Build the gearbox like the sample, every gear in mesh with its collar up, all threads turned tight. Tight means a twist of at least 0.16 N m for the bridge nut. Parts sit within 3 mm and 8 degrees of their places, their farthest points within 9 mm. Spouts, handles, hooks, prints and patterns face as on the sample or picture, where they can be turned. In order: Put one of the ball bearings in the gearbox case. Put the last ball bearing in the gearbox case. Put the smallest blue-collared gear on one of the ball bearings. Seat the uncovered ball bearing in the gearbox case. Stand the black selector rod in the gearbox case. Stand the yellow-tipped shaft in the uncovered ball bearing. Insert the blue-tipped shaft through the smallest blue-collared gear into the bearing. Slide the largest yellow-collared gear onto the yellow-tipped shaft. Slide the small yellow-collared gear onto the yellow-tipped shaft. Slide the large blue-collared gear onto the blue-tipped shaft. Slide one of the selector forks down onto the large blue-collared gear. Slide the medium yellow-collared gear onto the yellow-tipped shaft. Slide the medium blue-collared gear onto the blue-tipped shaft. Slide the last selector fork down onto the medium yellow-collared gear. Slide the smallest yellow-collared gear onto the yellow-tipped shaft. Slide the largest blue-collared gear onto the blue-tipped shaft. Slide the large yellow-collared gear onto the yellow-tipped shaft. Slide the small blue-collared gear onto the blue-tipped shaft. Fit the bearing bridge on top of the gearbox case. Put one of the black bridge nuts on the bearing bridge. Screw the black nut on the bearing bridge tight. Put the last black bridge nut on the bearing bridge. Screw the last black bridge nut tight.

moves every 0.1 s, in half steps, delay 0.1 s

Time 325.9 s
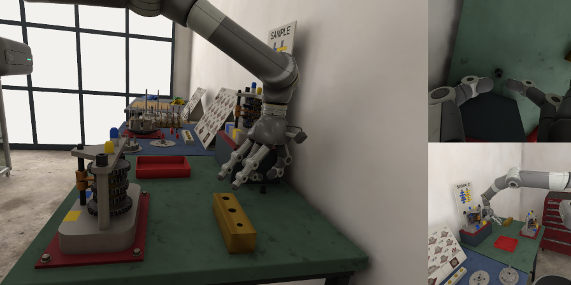C514 R541565410499600499415498447020t500477658i530624657m500521660r470625657e455451426

R500534498500498500500t500505500m500495500
R498532498502498500500
R499528496t500505500i500495505m500494500
Rt500504500m500494500
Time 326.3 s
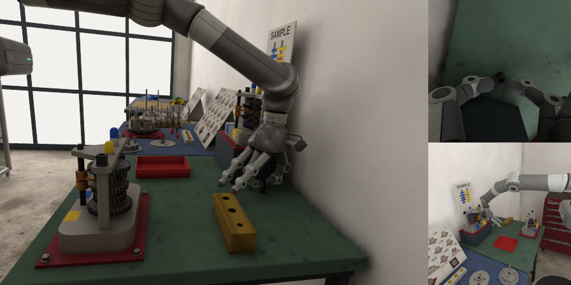C514 R541570411496600496416495446014t500480658i530631650m500518661r470625657e456457425

R497516494t500503500m500494500
Rt500499499m500499499
R497514494t500501498m500496497r500498502
Ri500493507m500495497r500493506
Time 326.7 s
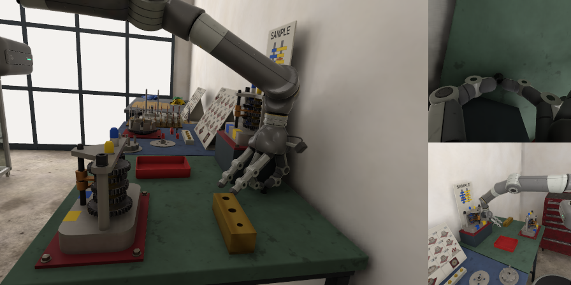C514 R541571411495600495416493446008t500482659i530631650m500514661r470625657e456459424

Rt500503498
Rt500503499r500492506
Ri500493507r500493505
R497512494i500492507r500493505
